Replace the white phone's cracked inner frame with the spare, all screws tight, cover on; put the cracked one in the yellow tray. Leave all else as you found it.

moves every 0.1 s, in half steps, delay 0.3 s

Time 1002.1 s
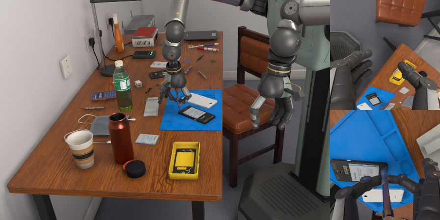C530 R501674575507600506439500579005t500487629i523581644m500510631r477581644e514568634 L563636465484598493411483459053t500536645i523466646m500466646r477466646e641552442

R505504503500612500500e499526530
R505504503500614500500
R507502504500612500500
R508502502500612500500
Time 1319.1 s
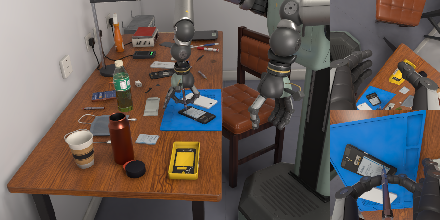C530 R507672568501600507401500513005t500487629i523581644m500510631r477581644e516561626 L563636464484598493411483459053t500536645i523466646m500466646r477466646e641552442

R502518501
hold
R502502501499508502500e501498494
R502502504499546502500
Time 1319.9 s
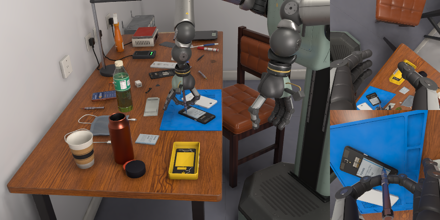C530 R507674568502600506410499544005t500487629i523581644m500510631r477581644e515563627 L563636464484598493411483458053t500536645i523466646m500466646r477466646e641552442

R506502506500612500500e495526525
R504502505500614500500e496522526
R505502503500612500500
R505502503500612500500
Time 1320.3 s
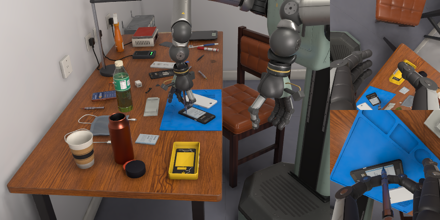C530 R508674569506600502471500596005t500487629i523581644m500510631r477581644e514569633 L563636465484598493411483459053t500536645i523466646m500466646r477466646e641552442

R506502501500612500500
R506502501500612500500e499520518
R504502500500612500500
R505502499500612500500
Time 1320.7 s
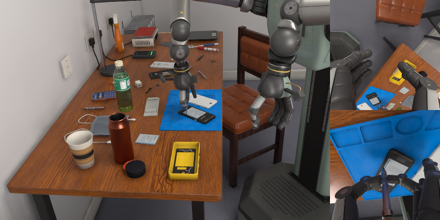C530 R508674569505600496551501586005t500487629i523581644m500510631r477581644e513574639 L563636465484598493411483459053t500536645i523466646m500466646r477466646e641552442

R505502499500604500500
R503502502501566498500
hold
R502502501500506500500
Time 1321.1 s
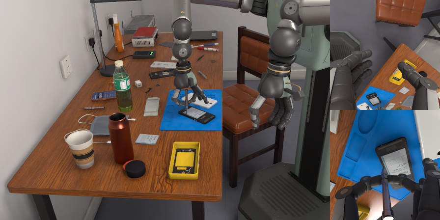C530 R509674568501600493595501531005t500487629i523581644m500510631r477581644e513578642 L563636465484598493411483458053t500536645i523466646m500466646r477466646e641552442

hold
hold
R502494501e501492491
R501486498
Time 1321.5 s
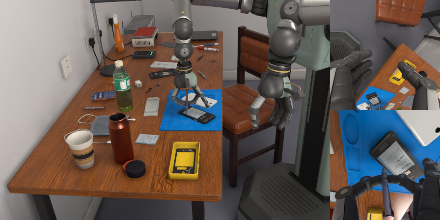C530 R509674568500600493599501512005t500487629i523581644m500510631r477581644e513579642 L563636465484598493411483459053t500536645i523466646m500466646r477466646e641552442

hold
R503494499
R502496501
hold
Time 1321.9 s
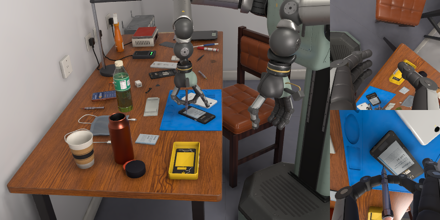C530 R509673568500600493599501511005t500487629i523581644m500510631r477581644e513577642 L563636465484598493411483459053t500536645i523466646m500466646r477466646e641552442

hold
hold
R501498503500492500500
R500498504500454500500
R500498504500412500500
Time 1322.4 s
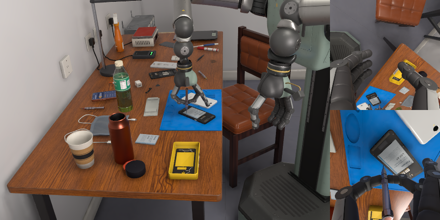C530 R509672568500600493599501511005t500487629i523581644m500510631r477581644e513577642 L563636465484598493411483459053t500536645i523466646m500466646r477466646e641552442

R500500504500394500500e501482482
R500500504500390500500
R498498503500390500500
R498498503500390500500
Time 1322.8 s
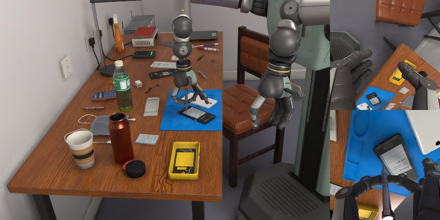C530 R509672568503600494585500553005t500487629i523581644m500510631r477581644e513574640 L563635465484598493411483459053t500536645i523466646m500466646r477466646e641552442

R498498503500392500500e502478473
R498498503500390500500
R497498501500390500500
R497498501498390499500
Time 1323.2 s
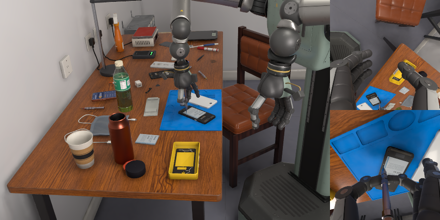C530 R508673569506600499519500598005t500487629i523581644m500510631r477581644e514570636 L563636465484598493411483458053t500536645i523466646m500466646r477466646e641552442

R498498499498392499500e506474471
R498498499500390500500
R498498499500388500500
R500498500500398500500
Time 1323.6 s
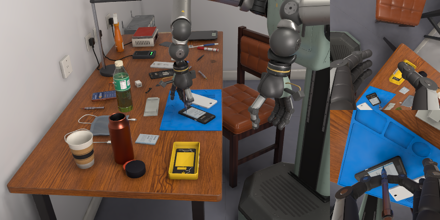C530 R507672569505600504433500574005t500487629i523581644m500510631r477581644e514565631 L563635465484598493411483459053t500536645i523466646m500466646r477466646e641552442

R500498500500436500500
hold
hold
hold
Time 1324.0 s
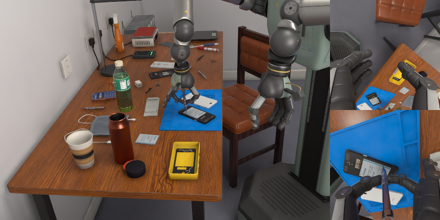C530 R507672568501600507401500517005t500487629i523581644m500510631r477581644e516561626 L563636464484598493411483459053t500536645i523466646m500466646r477466646e641552442

R503508502
R504516500
R502512501500498500500
R502502501497506501500
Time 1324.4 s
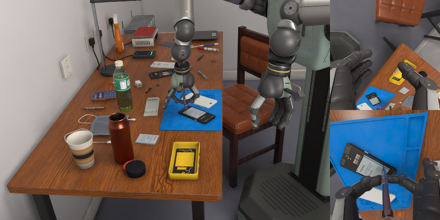C530 R507673568501600507401500513005t500487629i523581644m500510631r477581644e516561626 L563636465484598493411483459053t500536645i523466646m500466646r477466646e641552442

R502502504499546502500
R501502505500588500500
R501502505500606500500e493524519
R503502507500610500500
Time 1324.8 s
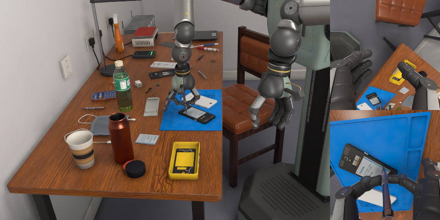C530 R507674568501600506402500519005t500487629i523581644m500510631r477581644e515563627 L563636464484598493411483459053t500536645i523466646m500466646r477466646e641552442

R506502506500612500500
R504502505500612500500
R504502505500612500500e496524523
R505502503500612500500
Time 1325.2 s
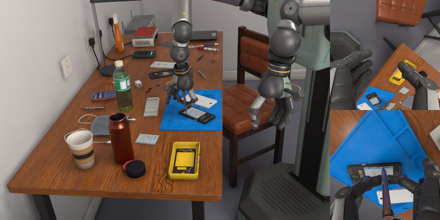C530 R508674569505600503452500588005t500487629i523581644m500510631r477581644e514568632 L563636464484598493411483458053t500536645i523466646m500466646r477466646e641552442

R508502502500614500500
R506502501500612500500
R506502501500610500500e499520513
R506502501500612500500
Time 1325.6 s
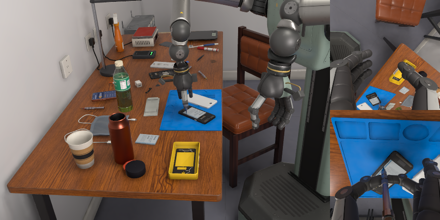C530 R508674569506600498523500597005t500487629i523581644m500510631r477581644e513573638 L563635465484598493411483459053t500536645i523466646m500466646r477466646e641552442

R505502499500612500500
R505502499501604498500
R503502499501566498500
hold
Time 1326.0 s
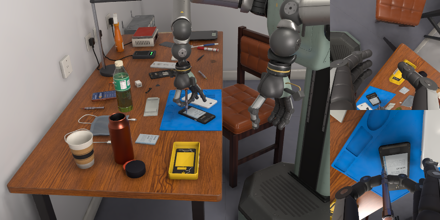C530 R509674569502600494587501549005t500487629i523581644m500510631r477581644e513577642 L563636465484598493411483459053t500536645i523466646m500466646r477466646e641552442

R503502502500506500500
hold
hold
R500494500e500490496
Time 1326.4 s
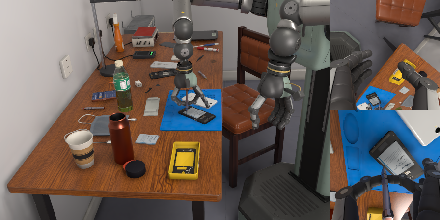C530 R509674568500600493599500512005t500487629i523581644m500510631r477581644e513579642 L563636465484598493411483459053t500536645i523466646m500466646r477466646e641552442

R500486500
R499486497
hold
R502498501
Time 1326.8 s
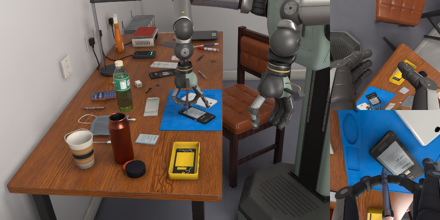C530 R509674568500600494599500512005t500487629i523581644m500510631r477581644e513577642 L563636465484598493411483459053t500536645i523466646m500466646r477466646e641552442

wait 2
R501498503
R501498503500492500500
R500498504500454500500
R500498504500412500500
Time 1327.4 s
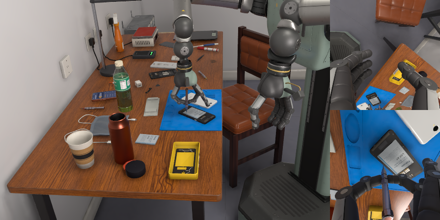C530 R509672568501600493599500512005t500487629i523581644m500510631r477581644e513577642 L563635465484598493411483459053t500536645i523466646m500466646r477466646e641552442

R500498504500394500500
R500498504500392500500e501480482
R498498503500390500500
R498498503500390500500
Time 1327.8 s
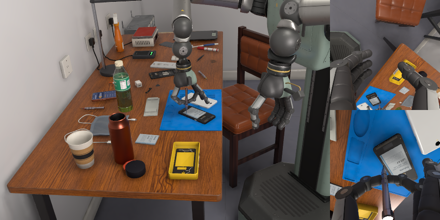C530 R509672568503600495585500553005t500487629i523581644m500510631r477581644e513575641 L563635465484598493411483459053t500536645i523466646m500466646r477466646e641552442

R498500503498390499500e502480473
R496498502498390499500
R497498501500390500500
R497498501499392502500
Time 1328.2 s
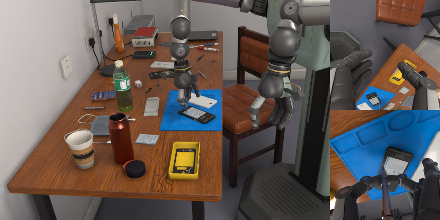C530 R508673569506600500509500600005t500487629i523581644m500510631r477581644e513571636 L563636465484598493411483458053t500536645i523466646m500466646r477466646e641552442

R498498499500390500500
R498498499500388500500e507472469
R498498499500392500500
R501498498498398499500
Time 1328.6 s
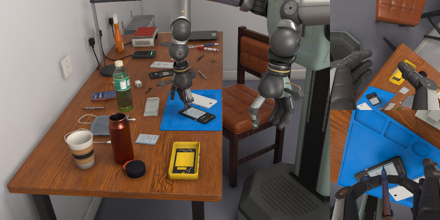C530 R507672569505600504440500580005t500487629i523581644m500510631r477581644e514566631 L563636465484598493411483459053t500536645i523466646m500466646r477466646e641552442

R502498501498436499500
R501498503500478500500
hold
R502500501500500500500
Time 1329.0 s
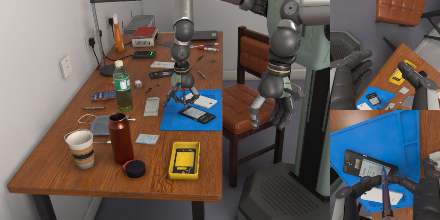C530 R507672568501600506401500517005t500487629i523581644m500510631r477581644e516561627 L563636464484598493411483459053t500536645i523466646m500466646r477466646e641552442

hold
R502508501
R502516501
hold
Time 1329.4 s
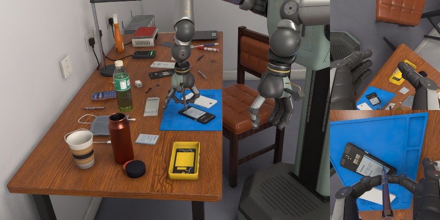C530 R507673568501600506401500513005t500487629i523581644m500510631r477581644e516561627 L563636465484598493411483459053t500536645i523466646m500466646r477466646e641552442

R502502501500508500500
R502502504500546500500
R501502505500586500500
R503502507500606500500e493524519
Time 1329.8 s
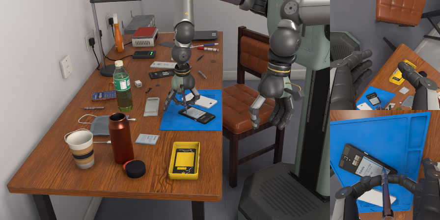C530 R507674568501600506402500519005t500487629i523581644m500510631r477581644e515563626 L563636465484598493411483459053t500536645i523466646m500466646r477466646e641552442

R504502505499612502500
R506502506500612500500
R506502506500612500500
R504502505500612500500e497522521
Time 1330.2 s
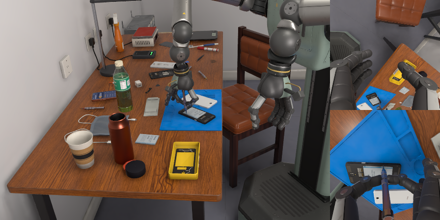C530 R507674569504600504435500576005t500487629i523581644m500510631r477581644e514567631 L563636465484598493411483459053t500536645i523466646m500466646r477466646e641552442

R505502503500612500500
R506502501500610500500
R506502501500612500500
R506504501500612500500
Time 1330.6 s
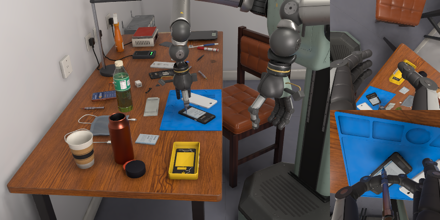C530 R508674569506600499512500599005t500487629i523581644m500510631r477581644e513572637 L563635465484598493411483459053t500536645i523466646m500466646r477466646e641552442

R506502501500612500500e499520509
R504502500501612498500
R505502499501604498500
R504502500500566500500
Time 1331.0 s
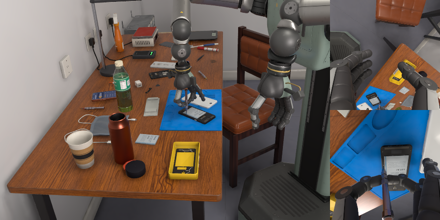C530 R509674569503600494581501558005t500487629i523581644m500510631r477581644e513577641 L563636465484598493411483459053t500536645i523466646m500466646r477466646e641552442

hold
hold
hold
R500494500
